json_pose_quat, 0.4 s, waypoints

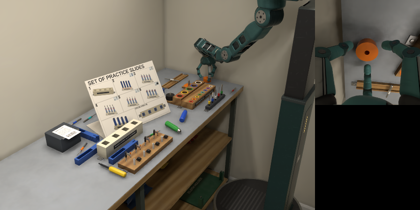R 513 -256 33, 0 0 -100, 33 94 0, 69, tips 0 -43 152, 37 21 152, -37 21 152. Base. Camera -438 1646 922, 52 -72 -46, -82 -57 -2
{"arm": {"position": [0.513, -0.256, 0.033], "rotation": [0.001, -0.166, -0.986, 0.000], "gripper": 0.069, "thumb": [0.000, -0.043, 0.152], "index": [0.037, 0.021, 0.152], "middle": [-0.037, 0.021, 0.152]}, "base": [0.000, 0.000, 0.000]}

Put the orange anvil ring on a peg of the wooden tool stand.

{"arm": {"position": [0.513, -0.256, 0.020], "rotation": [-0.001, -0.167, -0.986, 0.001], "index": [0.037, 0.022, 0.152], "middle": [-0.037, 0.022, 0.152]}, "base": [0.000, 0.000, -0.001]}
